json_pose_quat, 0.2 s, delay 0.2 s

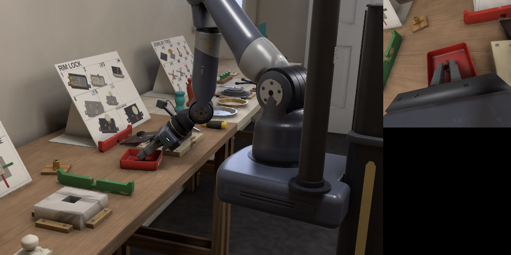R 484 0 794, 69 32 -64, 42 -91 0, 16. Base. Camera -315 1121 1266, 47 -84 -27, -87 -50 2
{"arm": {"position": [0.484, 0.000, 0.794], "rotation": [0.092, -0.885, -0.195, -0.412], "gripper": 0.016}, "base": [0.000, 0.000, 0.000]}

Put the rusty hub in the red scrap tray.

{"arm": {"position": [0.484, 0.000, 0.792], "gripper": 0.031}}
